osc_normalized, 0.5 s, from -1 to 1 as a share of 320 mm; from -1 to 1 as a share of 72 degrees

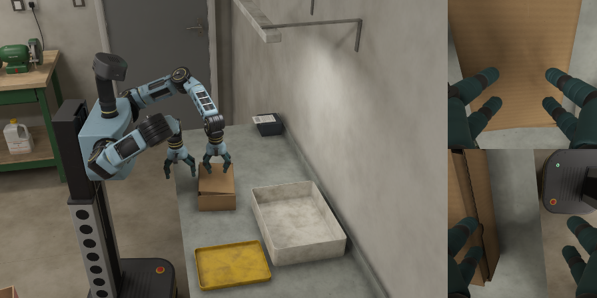R 317 -27 132, 7 1 -100, -100 -1 -7, 92, tips 19 -54 131, 19 54 131, -19 54 131, -19 -54 131. L 471 -6 137, 1 0 -100, 100 2 1, 47, tips 19 31 131, 19 -32 131, -19 -31 131, -19 31 131. Base. Camera 522 -1576 1222, -1 85 -53, 100 0 -2

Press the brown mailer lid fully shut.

[0.054, -0.066, 0.053, 0.068, 0.033, -0.150, -0.17, 0.000, 0.047, 0.000, 0.000, -0.046, 0.000, 0.000, -0.047, -0.001, 0.000, 0.043, 0.000, -0.030, 0.081, 0.035, -0.067, 0.023, 0.165, 0.64, 0.000, -0.044, 0.000, 0.000, 0.045, 0.000, 0.000, 0.043, 0.000, 0.000, -0.043, 0.000, 0.000, 0.000, 0.000]
